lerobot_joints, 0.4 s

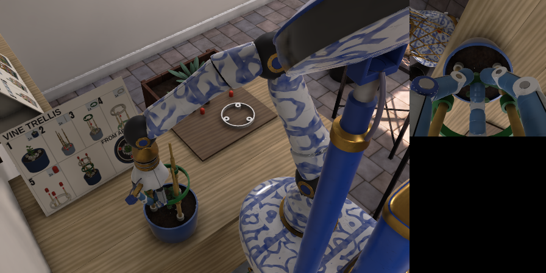R joints -7 23 54 108 -19 59 68, 311 329 217, -3 3 -100, 100 2 -3, 6, tips 0 -14 147, 11 5 147, -5 3 145. Torso joints 592. Base. Camera -258 543 1101, 56 -38 -74, -60 -80 -5
{"j1.pos": -6.9, "j2.pos": 23.1, "j3.pos": 54.3, "j4.pos": 108.5, "j5.pos": -19.0, "j6.pos": 58.6, "j7.pos": 67.8, "grip.pos": 4, "thumb_x.pos": 0.0, "thumb_y.pos": -14.1, "thumb_z.pos": 147.1, "index_x.pos": 11.5, "index_y.pos": 5.4, "index_z.pos": 147.2, "middle_x.pos": -5.4, "middle_y.pos": 2.9, "middle_z.pos": 145.0, "t1.pos": 591.7, "forward.pos": 0.0, "left.pos": 0.0, "turn_left.pos": 0.0}

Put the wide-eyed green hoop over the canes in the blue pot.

{"j1.pos": -7.3, "j2.pos": 24.8, "j3.pos": 53.2, "j4.pos": 110.3, "j5.pos": -19.9, "j6.pos": 55.3, "j7.pos": 68.1, "grip.pos": 3, "thumb_x.pos": 0.0, "thumb_y.pos": -11.3, "thumb_z.pos": 146.0, "index_x.pos": 1.8, "index_y.pos": 7.1, "index_z.pos": 144.0, "middle_x.pos": 11.1, "middle_y.pos": -5.0, "middle_z.pos": 133.5, "t1.pos": 591.7, "forward.pos": 0.0, "left.pos": 0.0, "turn_left.pos": 0.0}
